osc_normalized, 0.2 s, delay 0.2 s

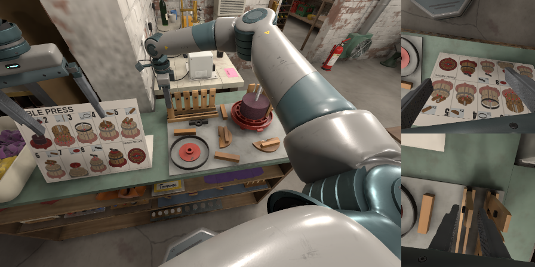R 730 -155 138, 0 0 -100, 96 -28 0, 33. L 520 144 334, 0 0 -100, 0 100 0, 128. Base. Camera 126 -34 609, 58 -28 -76, -44 -90 0

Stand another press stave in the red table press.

[0.000, 0.000, 0.000, 0.000, 0.000, 0.000, 1.00, 0.000, 0.000, 0.000, 0.000, 0.000, 0.000, -1.00, 0.000, 0.000, 0.000]
